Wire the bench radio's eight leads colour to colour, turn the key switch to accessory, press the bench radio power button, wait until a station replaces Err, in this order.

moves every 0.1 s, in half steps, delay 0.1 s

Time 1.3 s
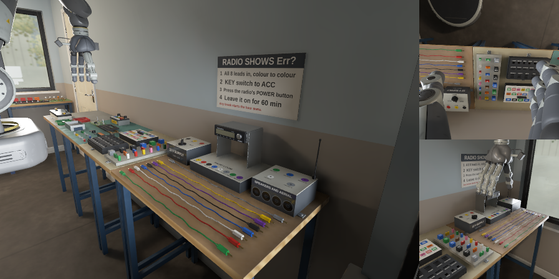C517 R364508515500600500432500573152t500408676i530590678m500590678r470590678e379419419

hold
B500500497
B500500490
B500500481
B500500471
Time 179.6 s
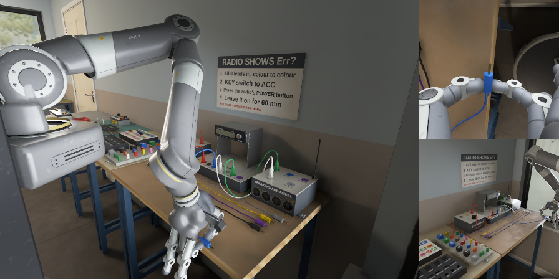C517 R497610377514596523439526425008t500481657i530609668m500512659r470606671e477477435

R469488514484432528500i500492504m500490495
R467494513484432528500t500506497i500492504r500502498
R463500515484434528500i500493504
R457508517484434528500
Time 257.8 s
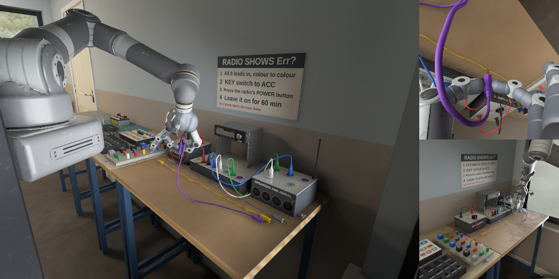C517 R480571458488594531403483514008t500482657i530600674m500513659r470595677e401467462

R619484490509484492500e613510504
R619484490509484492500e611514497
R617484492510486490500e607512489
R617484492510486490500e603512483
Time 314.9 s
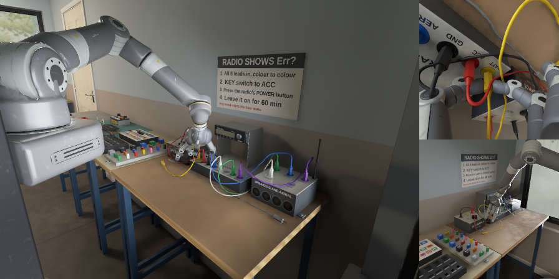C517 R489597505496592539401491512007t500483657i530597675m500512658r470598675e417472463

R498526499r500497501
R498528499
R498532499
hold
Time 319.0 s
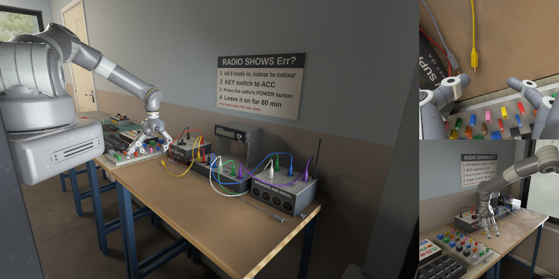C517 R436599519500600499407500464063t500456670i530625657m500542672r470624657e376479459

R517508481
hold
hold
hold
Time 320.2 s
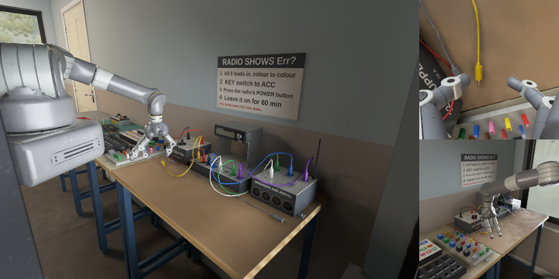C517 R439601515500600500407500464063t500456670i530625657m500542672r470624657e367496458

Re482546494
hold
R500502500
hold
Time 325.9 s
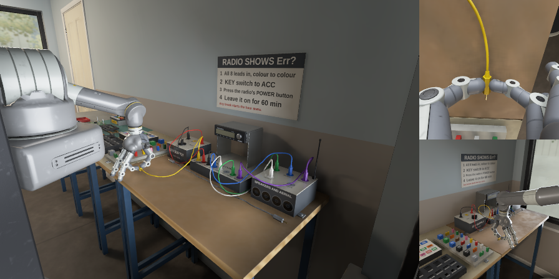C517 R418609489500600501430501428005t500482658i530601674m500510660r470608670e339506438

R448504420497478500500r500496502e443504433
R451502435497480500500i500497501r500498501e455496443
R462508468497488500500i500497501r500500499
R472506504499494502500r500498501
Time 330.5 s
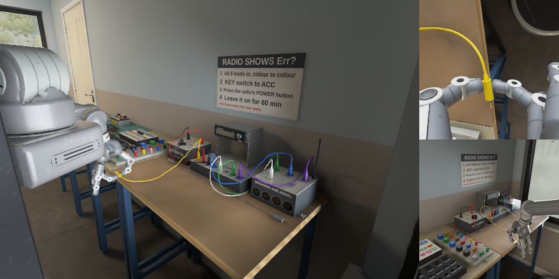C517 R406609471521598503412520457008t500481657i530606671m500512660r470601674e321501413

R516492462471568518500e558448595
R516498457471566518500e567458594
R518510451473566519500i500500499e575470593
R519520446473566519500
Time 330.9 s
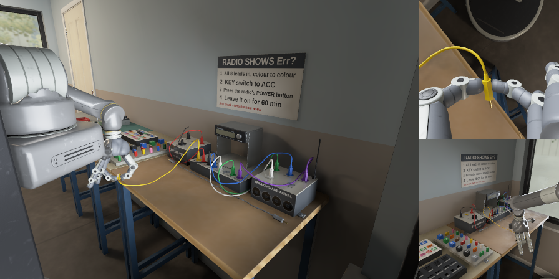C517 R409608463505598480400504497008t500481657i530603673m500512660r470598675e331493428

R519524446474566518500i500499500
R516524452474562518500i500495502
R515524471478550516500e586510568
R513524490484536511500i500494503e568520549
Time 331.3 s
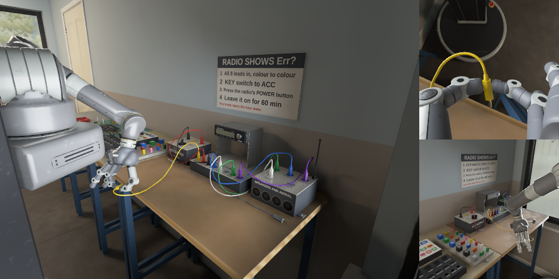C517 R412614451476590464412496548008t500481657i530599674m500512660r470598676e356491451

R505516496491520506500e544510528
hold
hold
hold
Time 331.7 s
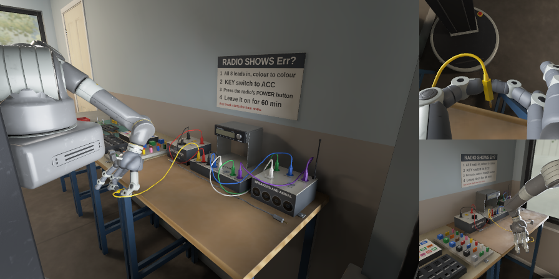C517 R413616451470588463417496556008t500481657i530596676m500512660r470598676e361492454

R514502505487500510500
R524500511477500517500
R523492513490502510500
R509482512511504499500
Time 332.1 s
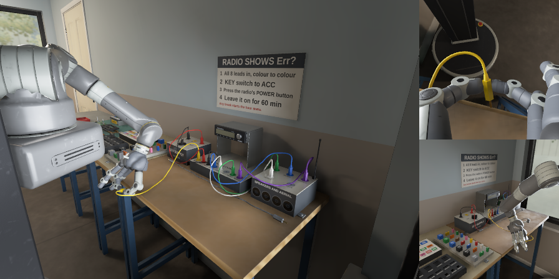C517 R416616452464582455418494556008t500481657i530596676m500512660r470598676e371494459

R501478511522506494500
R505480514524506495500
R509482517524504495500e478478486
R508486516524504495500e480480487
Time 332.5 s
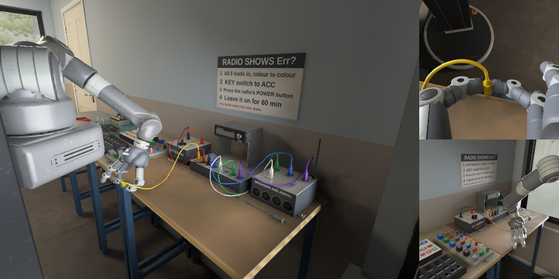C517 R417611456465589471420487558008t500481657i530596676m500512660r470598676e367487457

R509488514523504493500
R515490514523502493500t500506498i500499500
R515494514524502495500
R513498513524502495500
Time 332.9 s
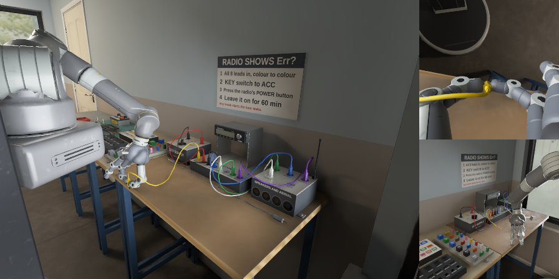C517 R420610460469594489420480557008t500481657i530595676m500512660r470598676e365483455

R511500511524502495500
R509502512522502497500
R507500508514502498500
R505492504
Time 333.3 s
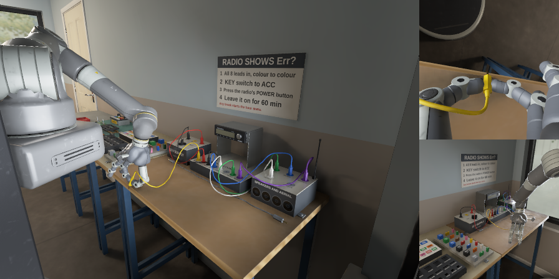C517 R422610462471596503420474555008t500481657i530595676m500512660r470598676e365481455

R502480501501498498500e489490491
R506464502e489482489
R524442508504494495500e497468488
R544424518508490493500e504460488
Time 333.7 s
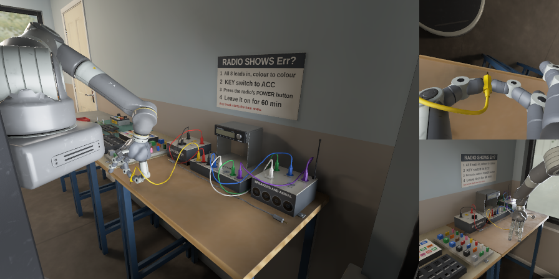C517 R425601463473596505419475552008t500481658i530595676m500512660r470598676e364476452

R557414524508486493500e512460491
R565408527509484492500e515460494
R567406528509484492500e519462495
R568410532509484492500e522466497
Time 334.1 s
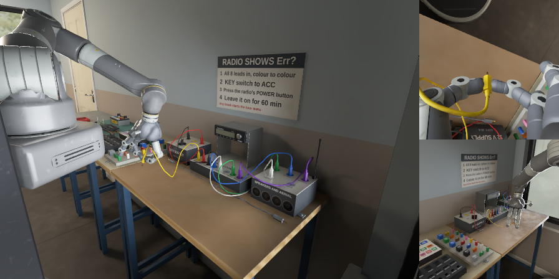C517 R438581469478597509412476541008t500481658i530595676m500512660r470598676e367467451

R571420542510484490500e529476502
R574434554510484490500e537484511
R577448567510484490500e547496518
R582458578510482490500e553504523
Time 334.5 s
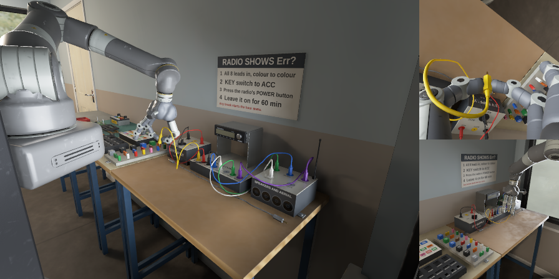C517 R455566481484598515406480527008t500481658i530595676m500512660r470598676e376463453

R582464580511482489500e557508524
R574468574511484489500e553506520
R544480544508490493500e531504512
R513494515
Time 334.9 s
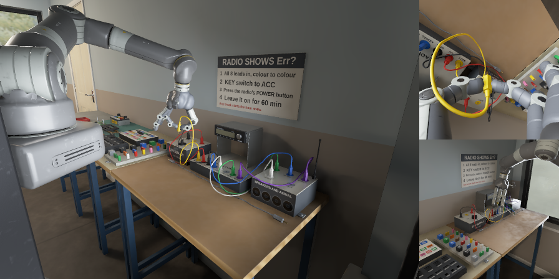C517 R470559496488597519402485515008t500481658i530595676m500512660r470598676e387465457

R499500502
hold
hold
hold
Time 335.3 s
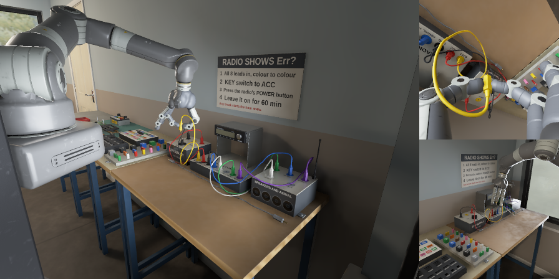C517 R470559496488597520402485515008t500481658i530595676m500512660r470598676e386465457

hold
R524490541504494495500
R545482582508488493500t500511494i500504498m500483490r500502498
R537490604506490495500t500517490i500505498m500474482r500503498e544524518
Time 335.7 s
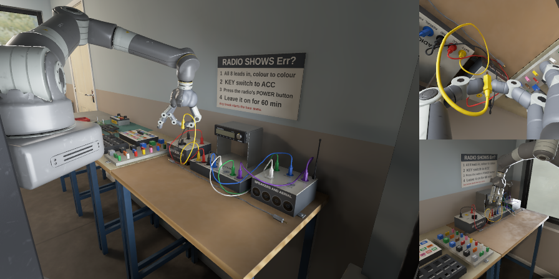C517 R475557505490597522401488510007t500481657i530595676m500512660r470598675e391466458

R518500612506492495500t500520488i500502499m500470479r500501499e534532518
R503504618506492495500i500499501r500497501e534536518
R502508620505494496500i500497501
R507516616505496496500m500470478r500497501
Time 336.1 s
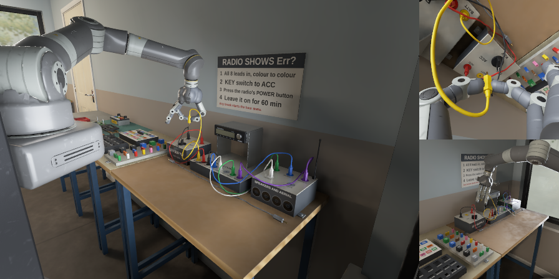C517 R477558527492597524401490505006t500482657i530597675m500511660r470598675e398471462

R512524610505496496500i500498501r500498501
R514546587
R516568558504498498500
R513576533
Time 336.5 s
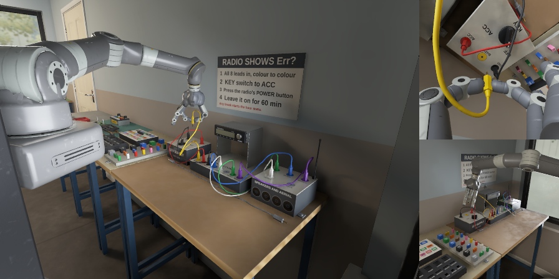C517 R481568549493597525400492502006t500482657i530595676m500511660r470595676e414485466

R507572513
R504560505e506538505
R502544501e504530505
R502522501502500501500e500516500
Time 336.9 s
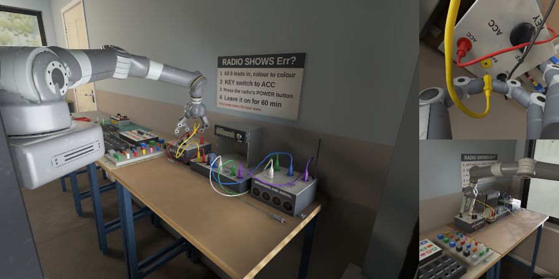C517 R482580551493596526400492501006t500482657i530595676m500511660r470595676e416493467

R500506500
hold
hold
hold
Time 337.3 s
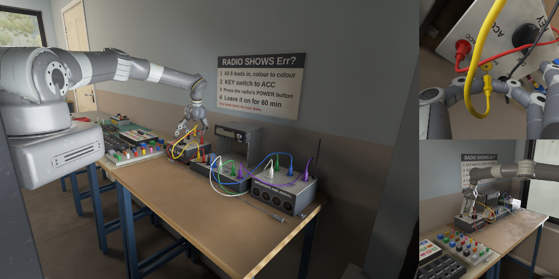C517 R482582551492596526400492501006t500482658i530595676m500511660r470595676e417495467

hold
Rt500520488i500511494r500511495
Ri500519489r500519489
Ri500518489r500518489
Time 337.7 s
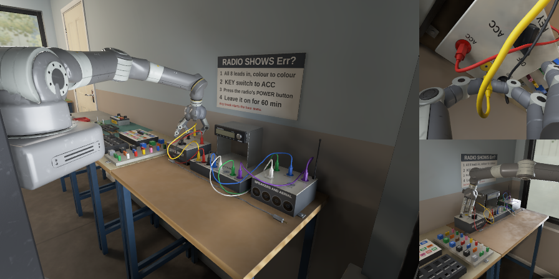C517 R482582552492596526400492501006t500482658i530604672m500511660r470604672e417495467

Ri500518488r500518488
Ri500514489r500515489
Ri500511491r500511491
hold
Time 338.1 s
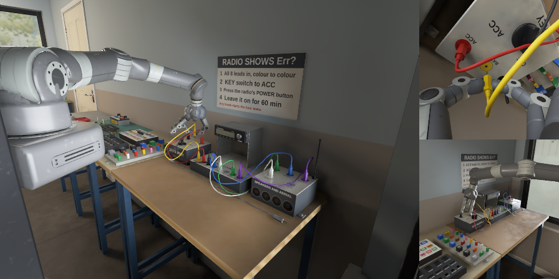C517 R482582552492596526400492501006t500482658i530622659m500511660r470624658e417495467

Ri500505495
hold
hold
hold
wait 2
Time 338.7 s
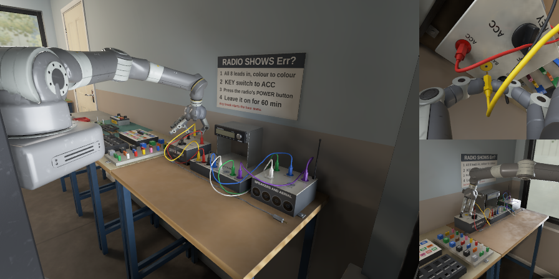C517 R482582552492596526400492501006t500482658i530623658m500511659r470626656e417495467

hold
hold
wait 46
R500506497494500501500
R501510496490500500500
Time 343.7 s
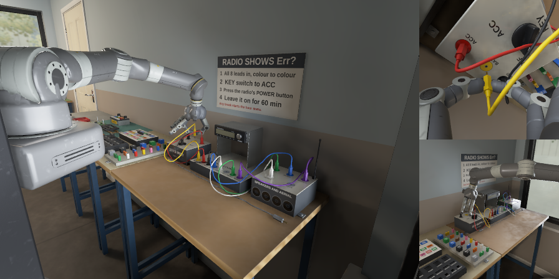C517 R481582551492597525400492502006t500482658i530623658m500511659r470626656e417495467

R502512497493500500500
R500510500
R498510499
R500510497
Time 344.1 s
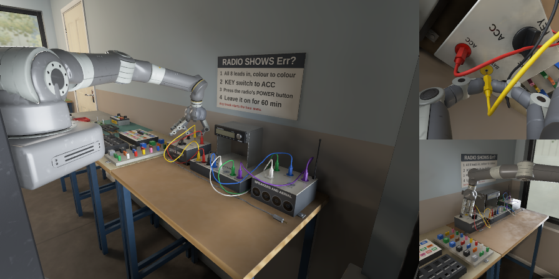C517 R482585551492597522400492502006t500482658i530623658m500511659r470626656e419497467

R500510500
R500508500
hold
R500502500
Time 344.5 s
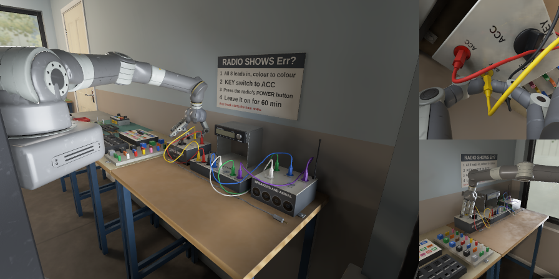C517 R482586551492597522400492502006t500482658i530623658m500511659r470626656e419498467

hold
hold
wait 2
R500508500
R500514500
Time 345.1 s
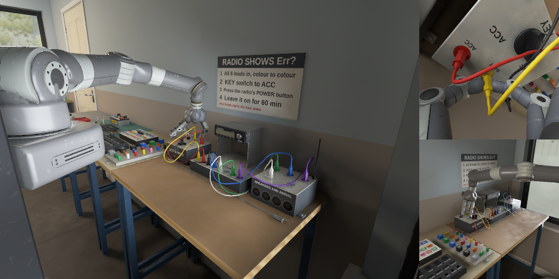C517 R482587551492597522400492502006t500482658i530623658m500511659r470626656e419498467

R500518500
R500520500
R501520498
R500524497
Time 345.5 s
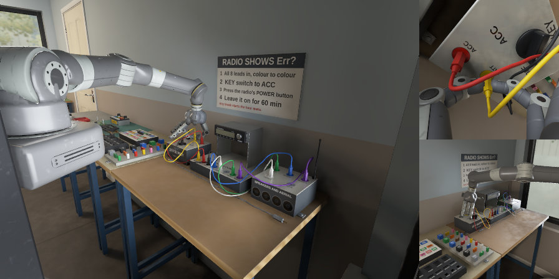C517 R482589551493597522400492502006t500482658i530623658m500511659r470626656e420499467

R500530497
R501532498
R500526497
hold
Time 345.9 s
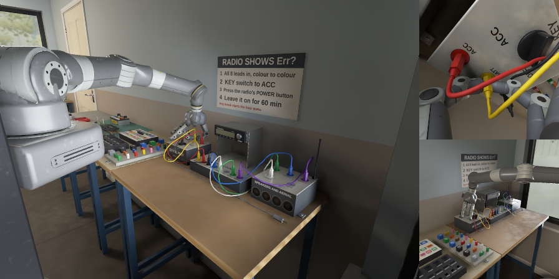C517 R482590551493597522400492502006t500482657i530623658m500512658r470626656e420501467

hold
R500518497t500493501i500503497m500510502r500499501
R500510497t500491501m500515502
R500500497t500490501m500517502
R500482500t500494501m500514502
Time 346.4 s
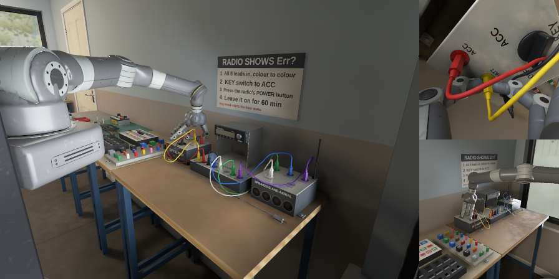C517 R482591551492597521400492502020t500477657i530623658m500520659r470625656e420500467

R500468500t500498500m500508501
R498458499t500501500
R498438499t500502500m500497500
R498416496m500493499
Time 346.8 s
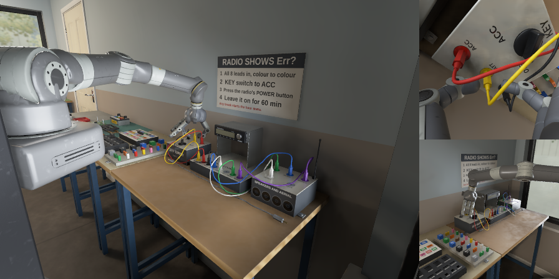C517 R482585551492597522400492502033t500473658i530623658m500530661r470625657e419497467

R496396495
R495386496m500495500
R497394498
R498416496
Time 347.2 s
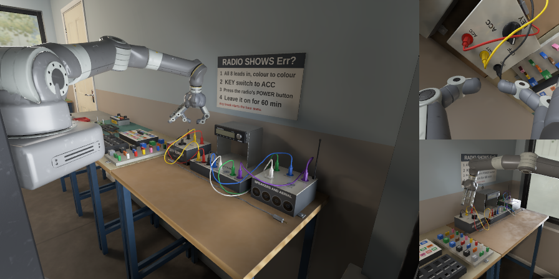C517 R481563550493597522400492502025t500475658i530623658m500524660r470625657e417484465

R500454497
R500486500
hold
hold
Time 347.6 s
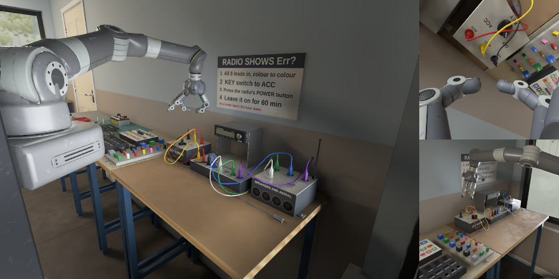C517 R481551550493597522400492502024t500475658i530623658m500522660r470625657e417477464

hold
hold
R471512483498494499500t500491500m500509500e459500504
R441526462497486498500t500486504m500518508e416496501
